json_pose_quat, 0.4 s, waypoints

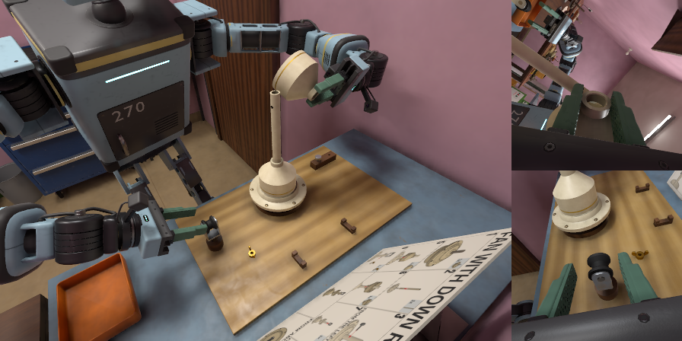R 487 -107 130, 16 87 -47, 98 -18 0, 50. L 547 222 314, -7 -100 3, 45 0 89, 32. Base. Camera 854 -230 575, -58 48 -66, 69 72 -7
{"right": {"position": [0.487, -0.107, 0.130], "rotation": [0.329, -0.658, -0.549, -0.397], "gripper": 0.050}, "left": {"position": [0.547, 0.222, 0.314], "rotation": [0.692, 0.682, 0.140, -0.191], "gripper": 0.032}, "base": [0.000, 0.000, 0.000]}

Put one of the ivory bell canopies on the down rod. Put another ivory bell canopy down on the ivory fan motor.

{"right": {"position": [0.486, -0.107, 0.130], "rotation": [0.330, -0.657, -0.550, -0.396]}, "left": {"position": [0.525, 0.184, 0.351], "rotation": [0.602, 0.628, 0.260, -0.419], "gripper": 0.000}}
